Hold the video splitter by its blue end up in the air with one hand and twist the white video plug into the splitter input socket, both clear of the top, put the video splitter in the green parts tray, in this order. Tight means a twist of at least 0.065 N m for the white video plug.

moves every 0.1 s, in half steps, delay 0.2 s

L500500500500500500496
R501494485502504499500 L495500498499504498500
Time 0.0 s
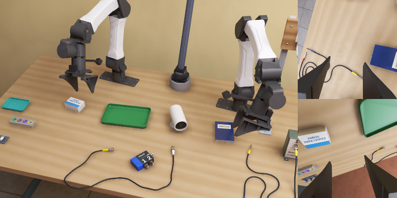C539 R425729549493589454593489466075 L571730484465590474508530595075

R504486458503508497500 L488500496500512494493
R509474426505516496500 L478502491498522490500
R518468398507524495500 L471502489498530484493
R529470381509532495500 L466504489497538480500
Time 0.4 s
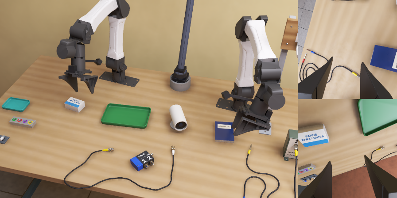C539 R426727542494589454593488465075 L568730483465591476514531594057

R539476373511538494500 L465506491496540478493
R550486375511540496500 L463506492497542475500
R559496381509542497500 L462508495497544475496
R566506389508542497500 L460508495497544474500
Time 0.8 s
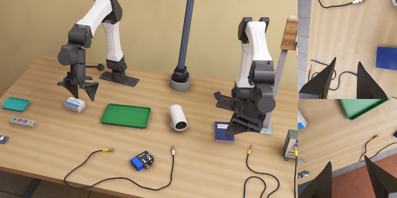C539 R431723523491589456589487457075 L562730481468593479532531590050

R572512393506542498500 L461510497497544474497
R579518397504542499500 L460512500495544474500
R589524400502540499500 L460512502495544474500
R595530406500540500500 L458512502496544476500
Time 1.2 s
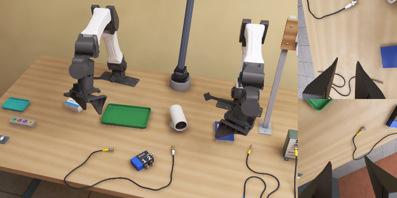C539 R444723502486590459581486443075 L554730480475595484556528578043

R600534412498538501500 L458510502496544476497
R604536422496538501500 L458512502496544476500
R606540429494536502500 L457512505495546474500
R612544440492536503500 L458512507493546475500
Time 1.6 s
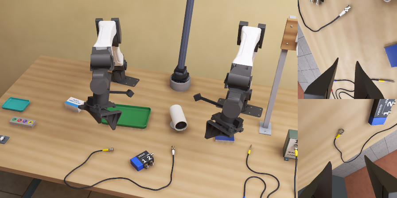C539 R461728487481589458573484434075 L545731480480597485573524564040

R615548448491536503500 L456512508493546475500
R604560453490534502500 L457512511494546477500
R583576459492530501500 L458512513494544477500
R549584470494524502500 L462512514494542479500
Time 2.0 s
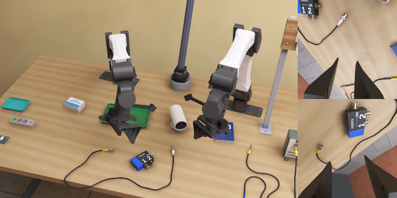C539 R478734478477587456566481427075 L538732480486598485586519547040

R516578475494518502500 L471512513495536481500
R500556477 L483510511496526484500
R496532476 L494506506
hold
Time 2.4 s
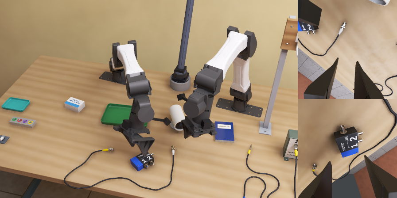C539 R484747476472587459560482422075 L531734482491598484595513529040

L505502502500504494500
R498504488
R495512485496502501500
R489524476495500504497
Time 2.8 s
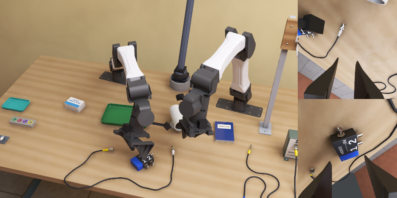C539 R484747474473586457559480422075 L531734482493598484595512528040

R486536467493500505500
R486542462491500503500
R489538464
R492532471
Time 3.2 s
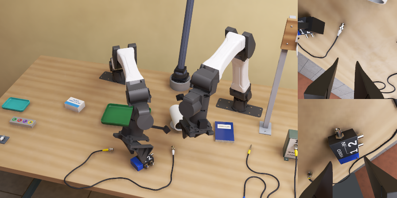C539 R482752472472585456559479422072 L531734482493598484595511528040

R494522479
hold
R497508491496498501460
R498506490496500501460
